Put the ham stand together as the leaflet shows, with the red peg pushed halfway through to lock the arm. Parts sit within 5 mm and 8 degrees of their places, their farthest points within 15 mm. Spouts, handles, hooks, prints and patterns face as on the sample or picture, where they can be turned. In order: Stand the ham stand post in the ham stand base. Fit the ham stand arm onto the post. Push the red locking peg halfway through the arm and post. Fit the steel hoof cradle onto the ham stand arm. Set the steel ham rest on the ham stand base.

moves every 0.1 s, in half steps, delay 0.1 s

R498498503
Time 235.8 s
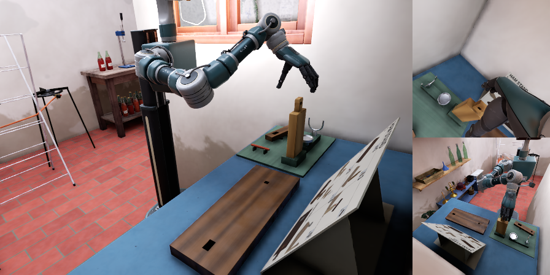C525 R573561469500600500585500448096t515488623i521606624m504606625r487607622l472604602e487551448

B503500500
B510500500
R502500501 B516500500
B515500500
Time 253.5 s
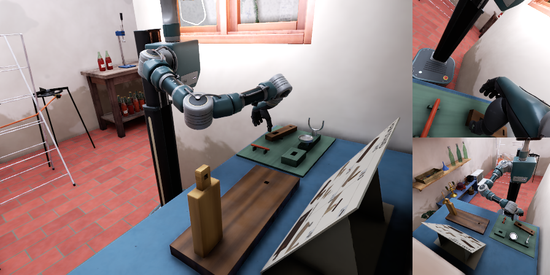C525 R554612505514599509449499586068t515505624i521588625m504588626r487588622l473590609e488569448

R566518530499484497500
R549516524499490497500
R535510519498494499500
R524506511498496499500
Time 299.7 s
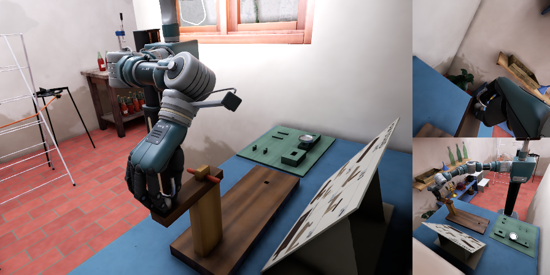C525 R476574338498600496438496421013t515531624i521558626m503559626r488552622l473573609e442529429

R501496506t500498500i499501500m500501500r500502500l500502500
Rt500498499i500501499m500502499r500503500l500503500
Rt500497499i500502499m500502499r500503500l500503500
Rt500493500i500510499m501509499r500512500l500507500
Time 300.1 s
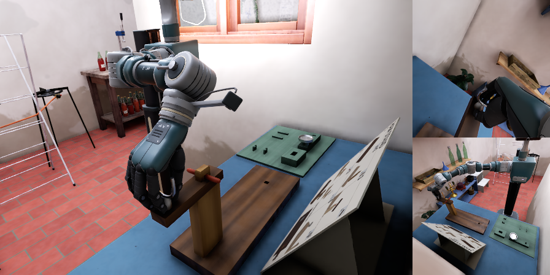C525 R477574339498600496438496421018t514528624i521561626m503562625r488554622l473575609e442529429

Rt500489501i500517499m501515500r500517500l500512500
Rt500485501i500518500m501517500r500519500l500514499
Rt501483500i500516500m500516500r500520500l500514497
Rt501483500i500515500m500515500r500516501l500513495
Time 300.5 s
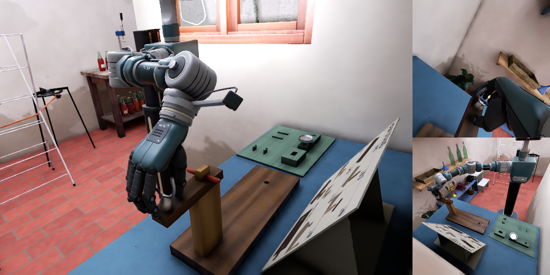C525 R477573339498600496438496421050t514514625i521580625m504579625r488574622l472591609e442529429

R498498503t500486500i500512500m500513500r500517500l500509496
Rt500493500r500512499l500506497
R498498503i500503500r500507499l500501499
Rl500499501
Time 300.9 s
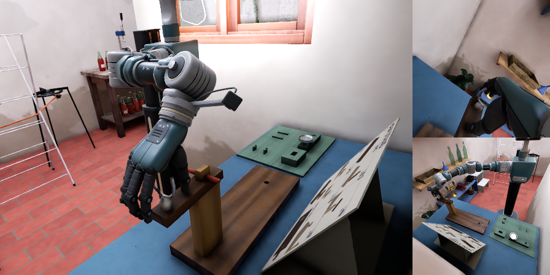C525 R476573338498600496438496421080t515499625i521593625m504594625r488594622l472602604e442529429

Rl500498501
R498492506l500497502
R498482506l500497502
R499466504l500497502
